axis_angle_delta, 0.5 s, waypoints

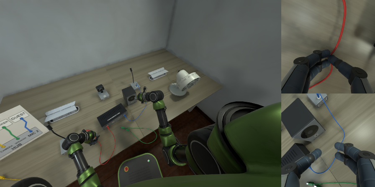R 552 -157 970, 48 -1 -88, -32 -93 -16, 27, tips 0 -22 145, 12 22 147, -12 21 146. L 387 285 778, -1 0 -100, 52 -85 0, 0, tips 0 8 145, 12 -4 147, -12 -2 147. Base. Camera 105 -21 1630, 60 -18 -78, -28 -96 0

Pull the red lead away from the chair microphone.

right position: 0.0 0.0 0.0; gripper: 2.7; thumb: 0.0 0.0 0.0; index: 0.0 0.0 -0.1; middle: 0.0 0.0 0.0
left position: 0.4 -1.7 0.0; rotation: -0.79 -0.61 -0.04 0.3; thumb: 0.0 -1.4 -0.6; index: 0.0 1.2 -0.5; middle: 0.0 1.0 -0.5
base: 0.0 0.0 0.0
